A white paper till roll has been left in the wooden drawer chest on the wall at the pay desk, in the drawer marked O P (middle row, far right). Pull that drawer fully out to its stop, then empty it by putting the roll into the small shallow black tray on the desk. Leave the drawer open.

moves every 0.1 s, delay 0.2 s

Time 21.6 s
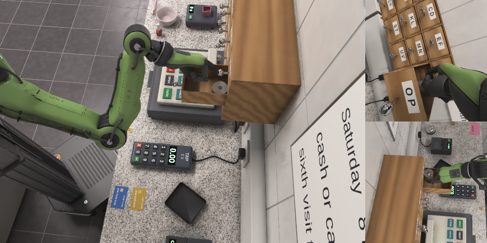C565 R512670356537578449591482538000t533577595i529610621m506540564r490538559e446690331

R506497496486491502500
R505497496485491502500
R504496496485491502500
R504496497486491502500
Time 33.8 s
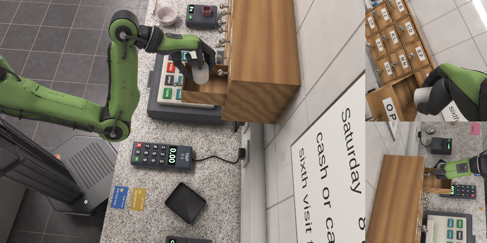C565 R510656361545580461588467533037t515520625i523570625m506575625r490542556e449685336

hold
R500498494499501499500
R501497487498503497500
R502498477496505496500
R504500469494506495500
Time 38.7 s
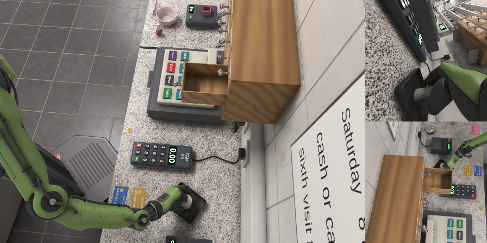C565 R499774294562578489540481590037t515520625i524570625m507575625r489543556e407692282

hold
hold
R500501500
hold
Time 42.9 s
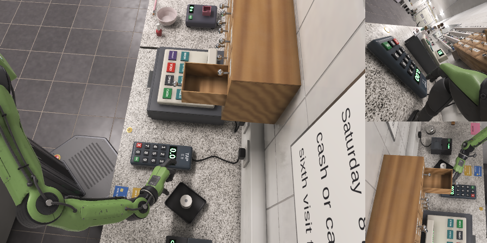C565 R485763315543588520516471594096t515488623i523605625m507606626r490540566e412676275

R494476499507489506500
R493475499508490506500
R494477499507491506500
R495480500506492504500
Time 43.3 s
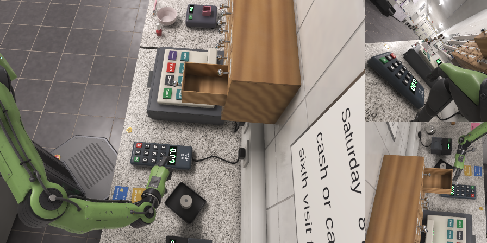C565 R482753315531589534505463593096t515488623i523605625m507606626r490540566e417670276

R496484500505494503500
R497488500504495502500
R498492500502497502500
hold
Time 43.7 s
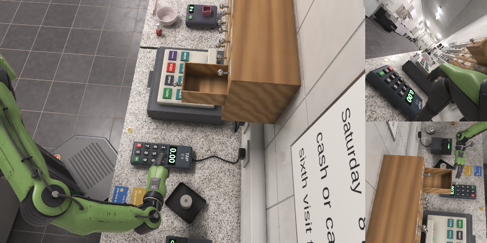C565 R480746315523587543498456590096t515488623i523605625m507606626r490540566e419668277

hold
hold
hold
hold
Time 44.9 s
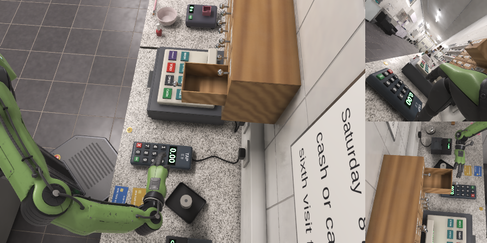C565 R480745315522587544498456590096t515488623i523605625m507606626r490540566e419667277

done
